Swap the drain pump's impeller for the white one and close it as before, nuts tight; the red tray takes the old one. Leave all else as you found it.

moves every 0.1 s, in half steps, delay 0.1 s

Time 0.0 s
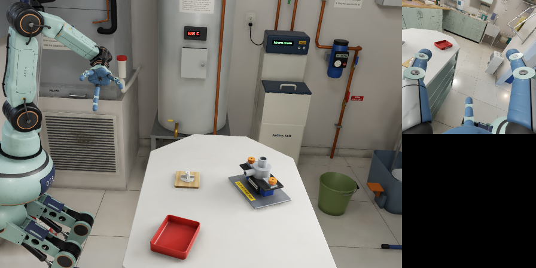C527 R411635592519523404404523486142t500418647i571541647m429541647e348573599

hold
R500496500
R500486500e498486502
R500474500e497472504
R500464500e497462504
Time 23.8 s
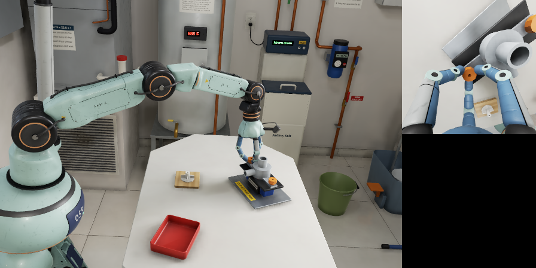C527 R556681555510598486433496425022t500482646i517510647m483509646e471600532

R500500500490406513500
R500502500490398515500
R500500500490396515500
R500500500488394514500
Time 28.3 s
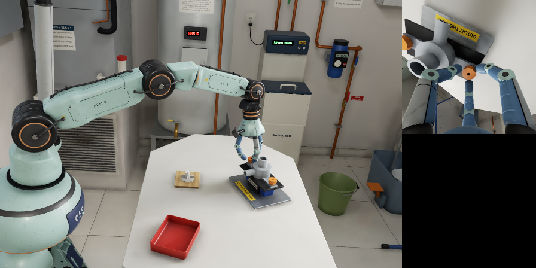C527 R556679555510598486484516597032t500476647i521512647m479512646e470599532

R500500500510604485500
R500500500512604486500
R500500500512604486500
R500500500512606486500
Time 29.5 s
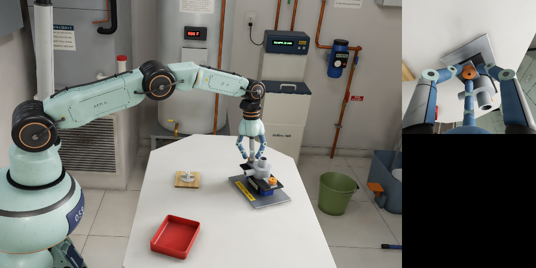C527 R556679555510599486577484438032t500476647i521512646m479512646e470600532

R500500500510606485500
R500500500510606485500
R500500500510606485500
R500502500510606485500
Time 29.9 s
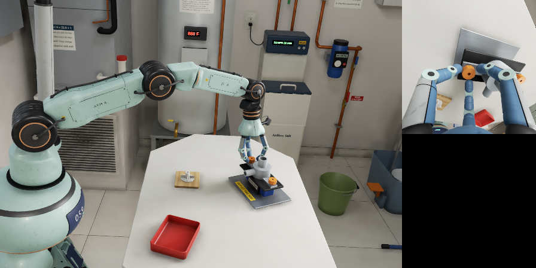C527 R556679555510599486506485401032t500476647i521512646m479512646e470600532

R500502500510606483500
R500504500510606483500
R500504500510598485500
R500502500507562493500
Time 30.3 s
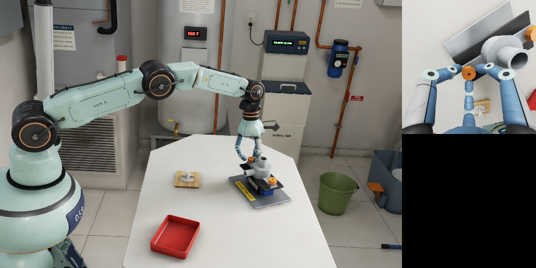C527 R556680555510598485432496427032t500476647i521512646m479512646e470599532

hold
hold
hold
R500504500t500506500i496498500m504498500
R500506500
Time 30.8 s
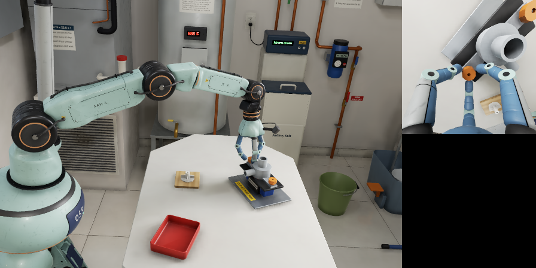C527 R556680555509599486420499439032t500476647i521512646m479512646e471600532

R500504500500498500500t500506500m504498500
R500502500500496500500t500500499i496498500m504497500
R500500500500492500500t500499499i496498500m500499500
R500500500498486502500t500506498i496497498m504497498
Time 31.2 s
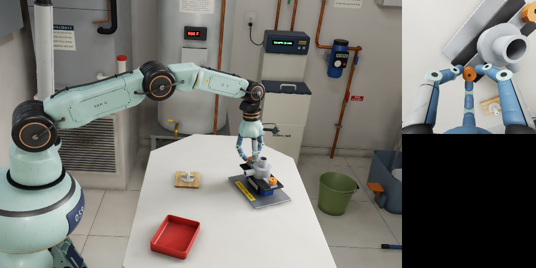C527 R556680555510599486421499438025t500480647i518511647m483510647e471600532

R500500500495470503500t500511496i492495495m509495495
R500502500495450507500i492495495m510495495
R500500500492426511500i492494496
R500500500490406513500t500508497m510496496
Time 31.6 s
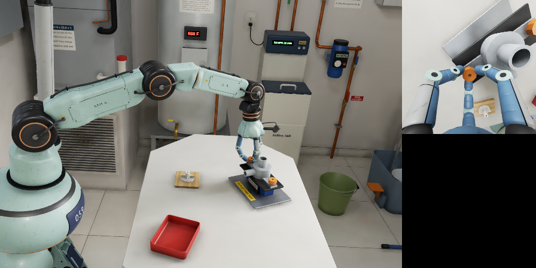C527 R556681555510598486438495422022t500482646i517511646m483509646e471600532

R500500500490396515500t500509497i492492496m511496495
R500500498490396515500i491491494m513495494
R500500498488398514500t500510496i489490493m514494493
R500500498488396514500i489489493m515493492
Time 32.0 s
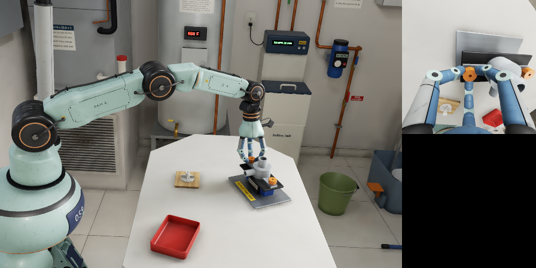C527 R556680556510599486508485401022t500482646i516511646m483509646e471600532

R500500498490394515500
R500500498490396515500
R502500498488396514500
R502500500488394514500
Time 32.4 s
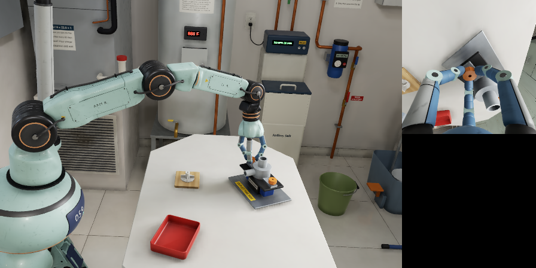C527 R555680555510599487577484438021t500483646i516511646m483509646e471600532

R502500500488394512500i490490494m516495492
R502500500488396512500
R500500500488396514500
R502500500488396514500
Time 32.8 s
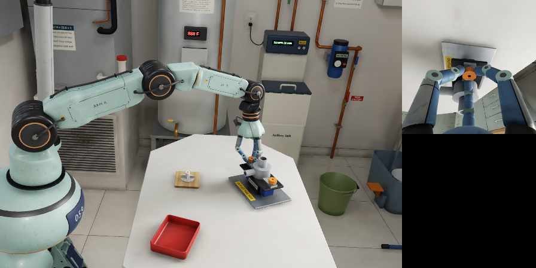C527 R556680555510599486599492512021t500482646i516510645m483509646e470600532

R502500500488396514500
R500500502488396512500i492491496m516496492
R500500502488394512500
R500500502488396514500
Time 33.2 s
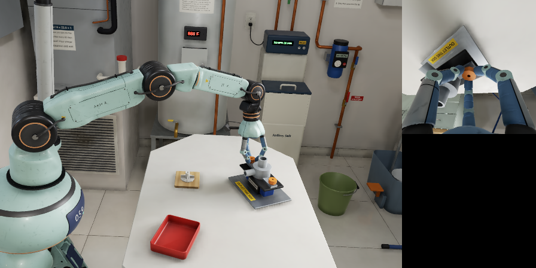C527 R556680555510599486560505580021t500481647i516509644m483509646e470600532

R500500502488398514500
R500500500488398514500t500513494
R498500500488396514500
R498500500490396515500
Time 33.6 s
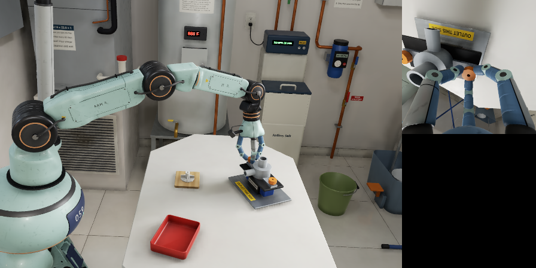C527 R556680555510599486485515598021t500481647i516508645m484508646e471600532

R498500500490396513500
R498500500488396512500i490493496m513497494
R498500500488396512500
R498500500488396514500
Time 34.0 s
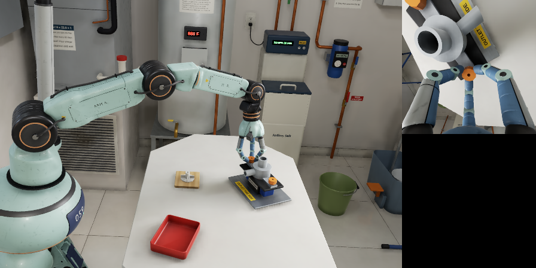C527 R556680556510599486419516556021t500481647i517508645m485508645e471600532

R498498498488396514500
R498500498488402512500m511496496
R500500498493438507500i487493494
R500500498498478502500
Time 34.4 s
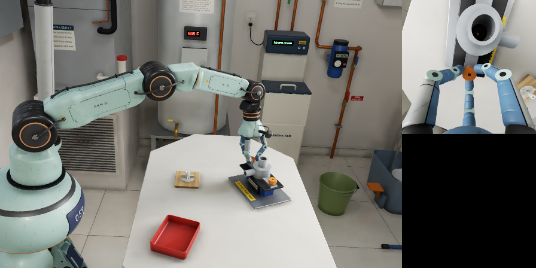C527 R556680556510599486402507483021t500481647i518508646m486509644e471600532

hold
hold
R500498498500504500500t500510496i490494495m508496497
R500496498500510498500t500503499i497498499m503499499
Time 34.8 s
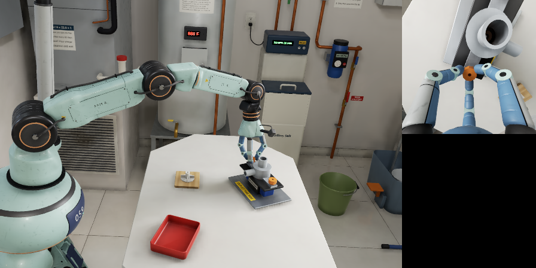C527 R556680556510599486404506473021t500481647i518509646m486509645e470600532

R500494498503526496500t500499500i501501500m499500500
R500492498503544492500t500497500i503502500m498501500
R500494498506570489500t500496500i503503500m497502500
R500498500510592487500i503502500
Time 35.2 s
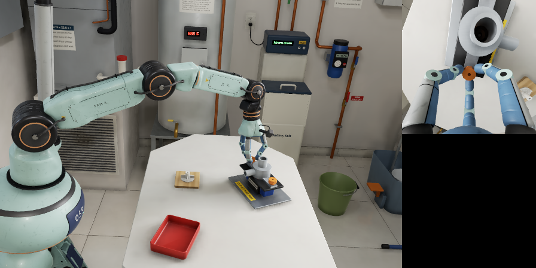C527 R556679555510598486401509492026t500479648i520510647m483511646e470600532

R502500500512602488500t500498500i501500500
R502500500510606485500m499500500
R500500500510606485500t500499499i499500500m499499500
R498500500512606486500i499501500m498500501
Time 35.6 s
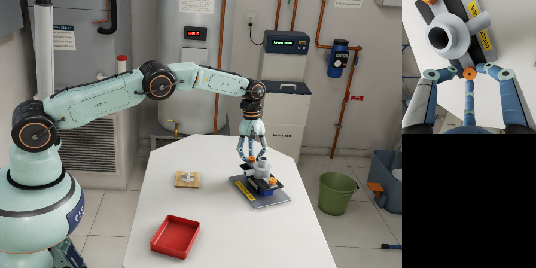C527 R556679555510598486423517562031t500476648i522511647m482512645e470600532

R500500500512606486500
R500500500510604485500m498501501
R500500500510606485500
R500500500512604486500
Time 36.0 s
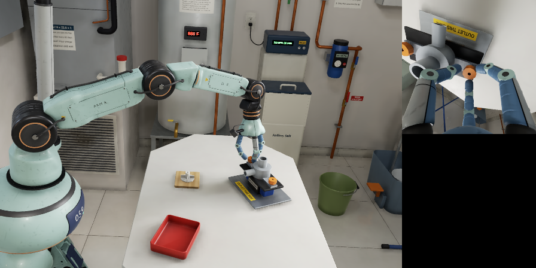C527 R556679555510598486494515599032t500475647i521512647m480512646e470599532

R500500500512606486500
R500500500512606486500
R500500500510604487500
R500500500510606487500
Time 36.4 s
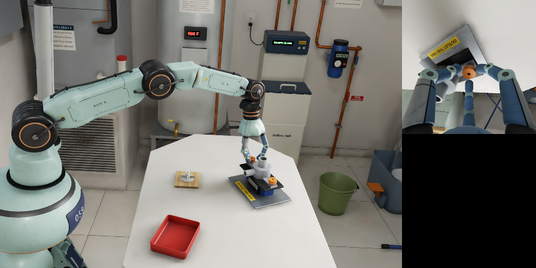C527 R556679555510598486567503574033t500475647i521512647m479512646e470599532

R500500500512606486500
R500500500512606486500
R500500500510606485500
R500502500510604485500
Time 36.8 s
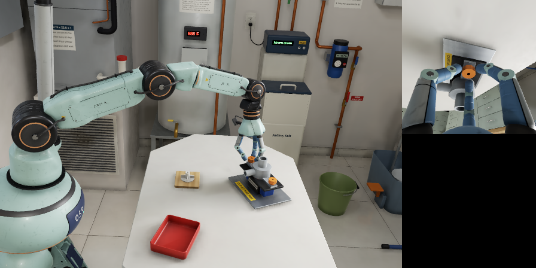C527 R556679555510599486600491502033t500475647i521512647m479512646e471600532

R500500500510604485500
R500498500510604485500
R500500500512606486500
R500500500512606486500
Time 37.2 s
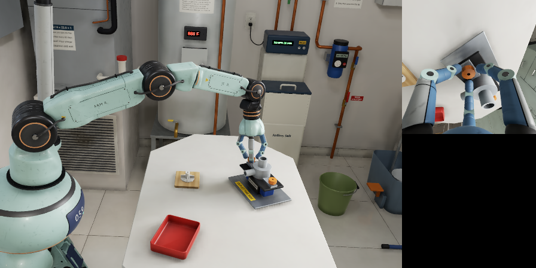C527 R556679555510598485570483430033t500475647i521512647m479512646e471600532

R500500500510606485500
R500500500510606485500
R500502500510606485500
R500502500510606485500
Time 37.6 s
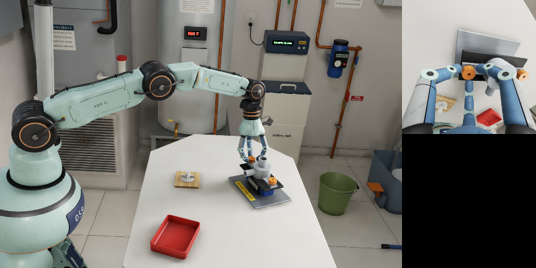C527 R556679555510599486486487402033t500475647i521512647m479512646e471600532

R500504500510604485500
R500504500510598485500
R500502500507560491500
R500500500503522496500
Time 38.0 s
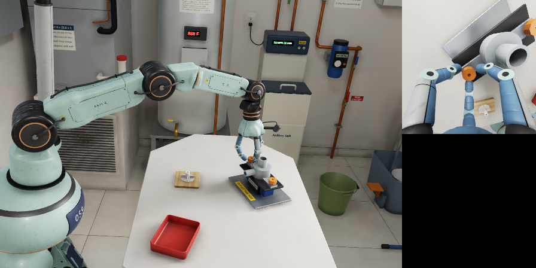C527 R556680555510598486427497432033t500475647i521512647m479512646e471600532

R500500500500504500500
hold
hold
R500502500t500505500i496498500m504497500
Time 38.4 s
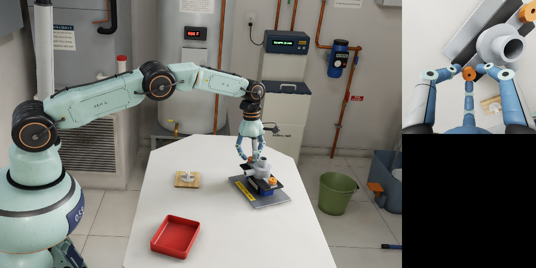C527 R556680555510599486420499440033t500475647i521512647m479512646e471600532

R500504500500498500500
R500504500t500505500i495498500m504497500
R500502500500496500500t500505500i495498500m500499500
R500502500500492502500t500505500i500500499
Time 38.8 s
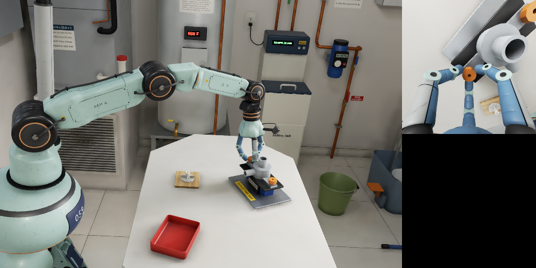C527 R556680555510598486421499438025t500481647i518510647m482510647e471600532

R500502500498486502500t500503499i496497498m505498498
R500502500495470503500t500506496i491494495m511495495
R500502500495450507500t500510495i486491493m515492493
R500500500492426511500t500510495i486491493m515492493
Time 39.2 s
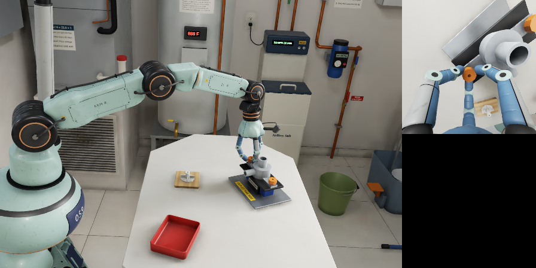C527 R556680555510598486433496426023t500482646i517510646m483510646e471600532

R500500500490406513500
R500500500490398515500m514493493
R500500500490396515500
R500500500490394515500i487490493m515493493
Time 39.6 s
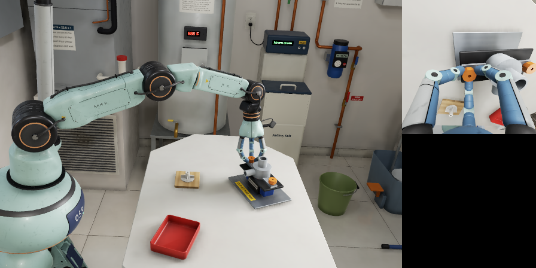C527 R556680555510599486498486401022t500482646i516511646m483509646e471600532

R500500500488396514500
R500500498488398514500
R500500498490396515500
R500500498490396515500
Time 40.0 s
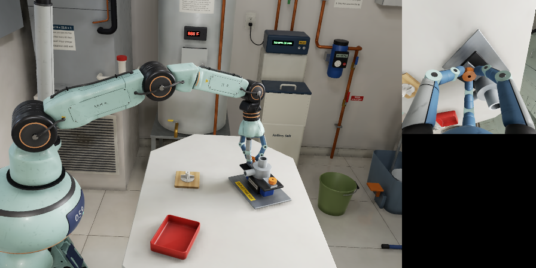C527 R556680555510599486570483431022t500482646i515511646m483510647e471600532

R500500498488396514500
R500500500488396514500i489490494m516493491
R500500500488394514500
R500500498488394514500
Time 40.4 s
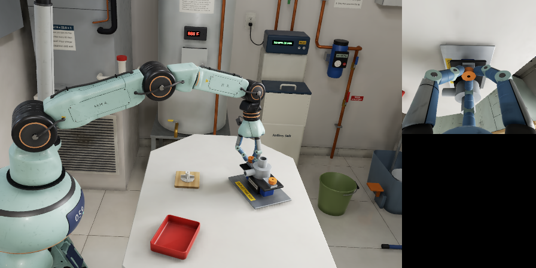C527 R556680555510599486600491502021t500481646i515510645m483510647e471600532

R500500498488396514500i490491495
R500500498488396514500
R500500498488396512500
R500500498488396512500
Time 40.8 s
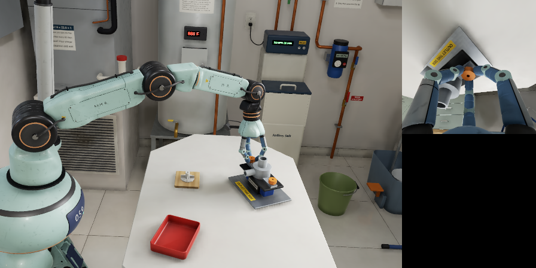C527 R556680556510599486561505579021t500481647i516509645m484510646e470600532

R500500498488396514500t500512495i490493496m513492493
R500500498488396514500
R500500498488396514500
R502500498488396514500
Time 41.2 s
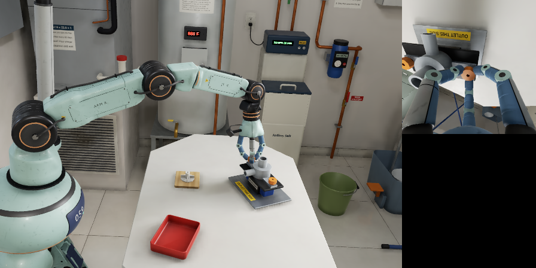C527 R556680555510599486495514599021t500480647i516509645m484509646e471600532

R502502498488396512500
R502500498488396512500
R502500500488394512500
R502502500488396512500t500512494i490492495m511491494
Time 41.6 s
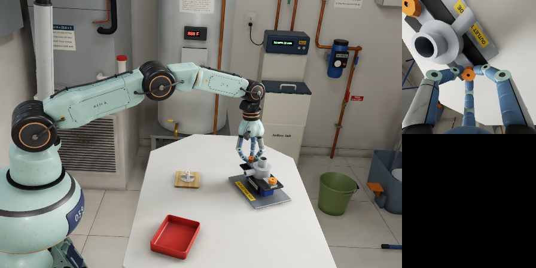C527 R556680555510599486425516564021t500481647i516509646m485510646e471600532

R502500498488396514500
R502500498488396514500
R502502500490402513500
R502500500495440507500
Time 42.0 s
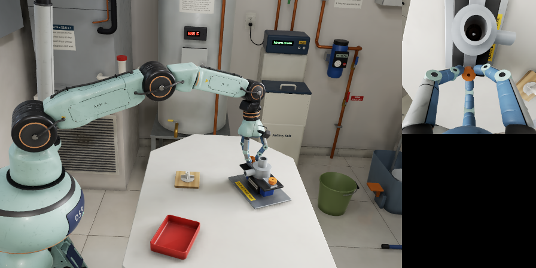C527 R556680555509599486401508491021t500481647i517509646m485510645e471600532

R502500500498478502500
Ri488492494m510490495
hold
Rt500509496i491494495m507492496
R502500500500506498500t500503499i497498499m503497499
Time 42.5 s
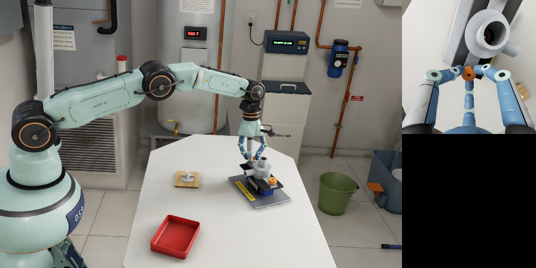C527 R556680555510599486404506473021t500481647i517509647m485510646e471600532

R500498500500512498500t500499500i501500500m499500500
R500496500503524496500t500497500i503502500m498501500
R502496500503542492500t500496500i504502500m497502500
R500496500506572489500
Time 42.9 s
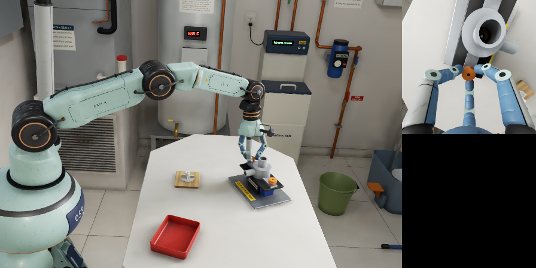C527 R556679555510599486401508487026t500478647i519510647m483512646e470599532

R500496502510596487500t500498500i502501500
R500498502512606486500
R500500500512608486500m498500500
R500500500510606485500i500501500
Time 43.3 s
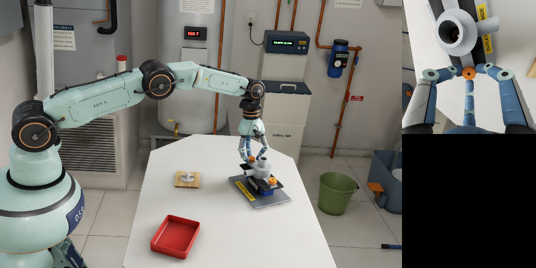C527 R556679555510598486413516546031t500476647i521511647m481512646e470599532

R500500500510606485500m498500501
R500500500512608486500
R500500500512608486500
R500500500510606485500
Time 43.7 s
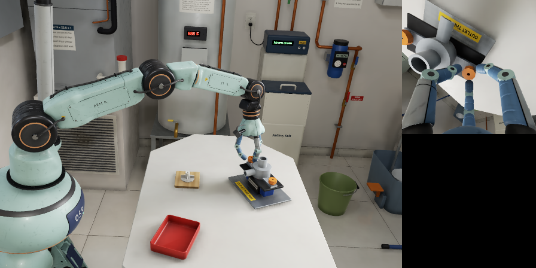C527 R556679555510598486476516596033t500476647i521512647m479513647e470599532

R500500500510608485500
R500500500512608486500
R500500500512608486500
R500500500512608486500
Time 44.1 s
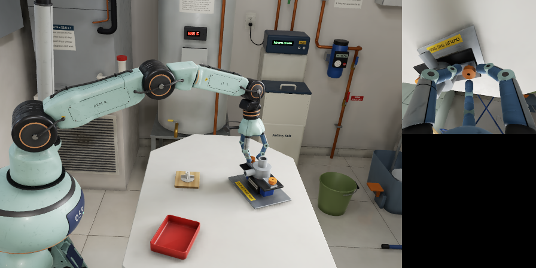C527 R556679555510598486555506583033t500476647i521512647m479513647e470599532

R500500500510608485500
R500502500510608485500
R500504500512606488500
R500504498521608495500
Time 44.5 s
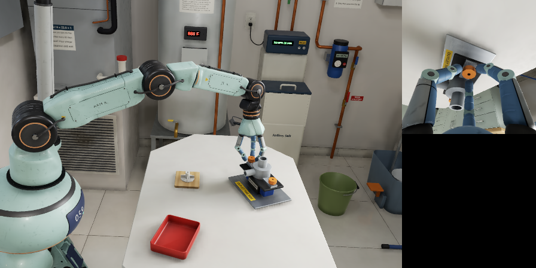C527 R556679555510598486599491507033t500476647i521512647m479513647e471600532

R503504496526602502500
R503504496518562503500
R500502500508522501500
hold
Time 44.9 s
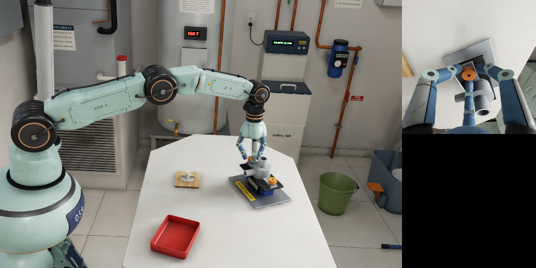C527 R556680555504600495586494450033t500476647i521512647m479512647e472602529

hold
Rt500506500i495497500m504497500
R502502498500498500500
R500504500500496500500t500506500i495497500m505497500
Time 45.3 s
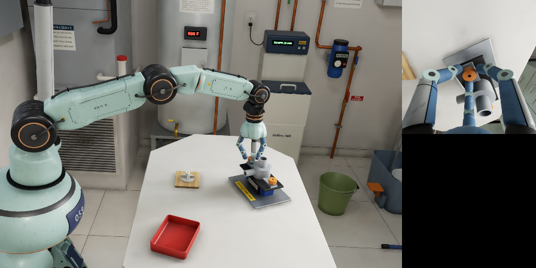C527 R556680555504600496586494449028t500479647i519511647m481511647e472602529

R500502500498496500500m505497500
R500500500498492500500t500504498i494497497m505497497
R500502500500486500500t500508496i489493494m510494494
R500502500500470502500t500512494i485491491m514492491
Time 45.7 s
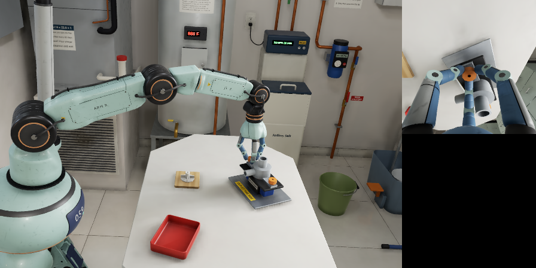C527 R556680555504600495588494454023t500481647i517511647m482510647e472602529

R500500500498450502500t500511495i486490492m514492493
R500500500495426503500i487490493
R500500500495404503500i488489493m515495493
R500500498495396505500i490487493m517498492
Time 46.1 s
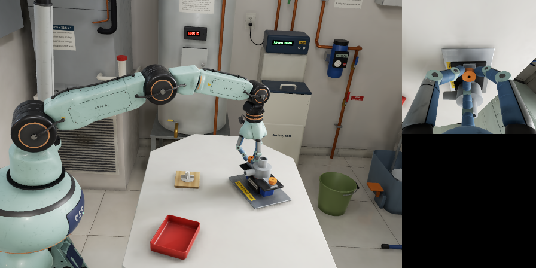C527 R556680556504600495600495496022t500482646i514512646m480505647e472602529

R501502496497392506500i492488494m520502492
R502500498497392506500i490491494m519498492
R500500498495394503500
R500500500495394503500i486495494m515494493
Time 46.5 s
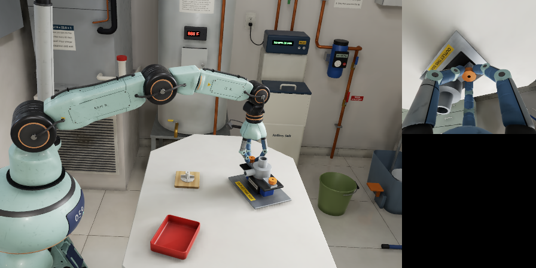C527 R556680555504600496571500570021t500482646i517507646m483510646e472602529

R502500502495396505500
R502500502493394505500
R500500502493394503500
R500502502495394503500
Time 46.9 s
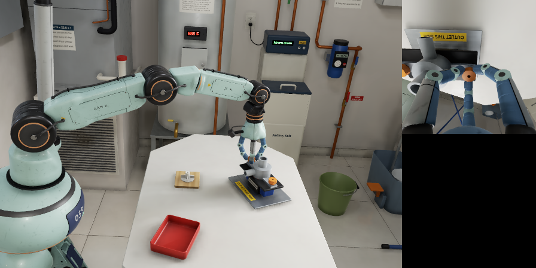C527 R556680555504600495500505600021t500482647i517508646m483509646e472602529

R500502502495394503500
R500502500495394503500
R500500502495402503500
R500496502496438501500i486495494m516495493
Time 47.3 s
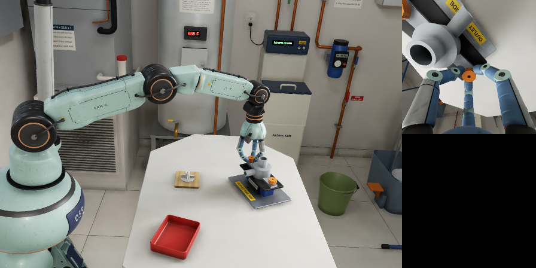C527 R556680555504600496429506570021t500482646i517508646m482509646e472602529

R500490502498478502500
R500490502
Rt500508496i487497494m514496493
Rt500506497i489498495m512496494
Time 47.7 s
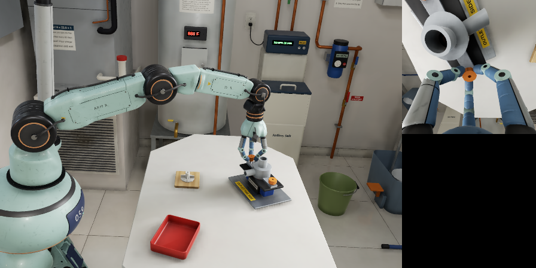C527 R556679555504600495417506556021t500483646i517508646m483510647e472602529

hold
R500498500t500508497i486496495m514495494
R500488500t500509496i485495494m515494493
R498478502502502498500t500507497i486496495m514495494
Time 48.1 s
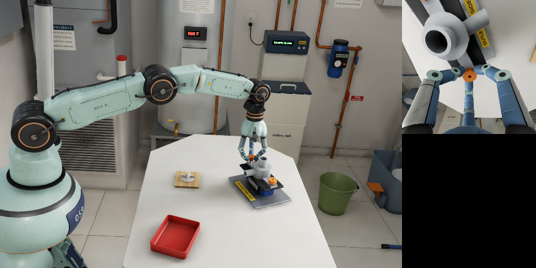C527 R556678555504600495417506556022t500483646i517509647m483510646e472602529

R495472503503510494500i486496494
R491474505507522491500
R482490514517548482500m515495493
R473510522528572474500
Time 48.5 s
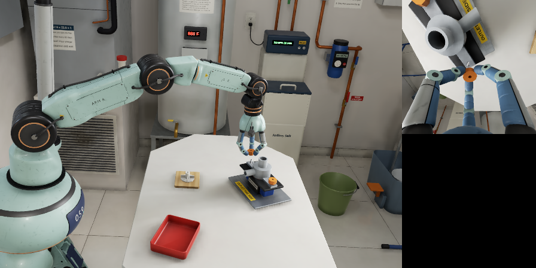C527 R555673557510600499426508567022t500483646i517510647m482510647e470594528

R466520525538586471500t500508496i484494492m517494491
R464522527544592472500
R464526529545592484500m516494492
R465530531542590502500i485495493
